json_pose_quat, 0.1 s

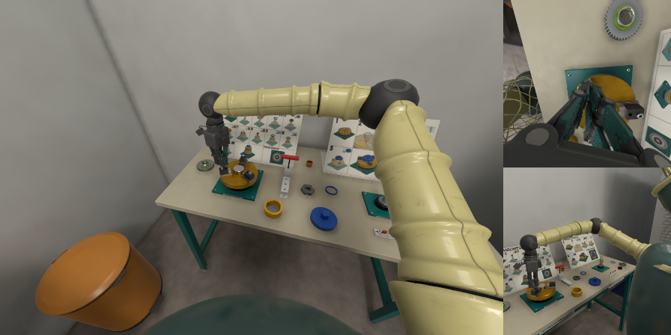R 687 150 139, 0 -1 -100, 83 -56 1, 6. Base. Camera 136 3 567, 77 3 -64, 3 -100 0
{"arm": {"position": [0.687, 0.150, 0.139], "rotation": [0.004, 0.882, 0.472, 0.000], "gripper": 0.006}, "base": [0.000, 0.000, 0.000]}

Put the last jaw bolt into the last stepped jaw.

{"arm": {"position": [0.687, 0.150, 0.133], "gripper": 0.000}}
